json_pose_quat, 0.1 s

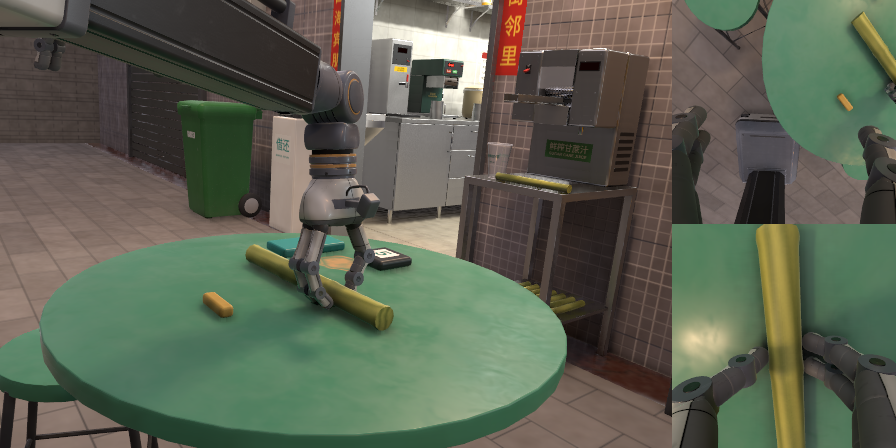R 677 -401 739, -8 -10 -99, -73 68 -1, 28, tips 0 -22 145, 12 23 147, -12 24 146. L 665 -91 1008, 0 0 -100, 0 -100 0, 126, tips 0 75 145, 12 -74 147, -12 -74 147. Camera 6 -496 983, 96 14 -22, 16 -99 6
{"right": {"position": [0.677, -0.401, 0.739], "rotation": [0.056, 0.398, -0.915, 0.029], "gripper": 0.028, "thumb": [0.000, -0.022, 0.145], "index": [0.012, 0.023, 0.147], "middle": [-0.012, 0.024, 0.146]}, "left": {"position": [0.665, -0.091, 1.008], "rotation": [0.001, -1.000, 0.000, 0.001], "gripper": 0.126, "thumb": [0.000, 0.075, 0.145], "index": [0.012, -0.074, 0.147], "middle": [-0.012, -0.074, 0.147]}}

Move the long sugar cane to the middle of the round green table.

{"right": {"position": [0.675, -0.399, 0.760], "rotation": [0.057, 0.394, -0.917, 0.029], "gripper": 0.034, "thumb": [0.000, -0.025, 0.145], "index": [0.012, 0.027, 0.147], "middle": [-0.012, 0.028, 0.146]}, "left": {"position": [0.665, -0.091, 1.009], "rotation": [0.000, -1.000, 0.000, 0.000]}}
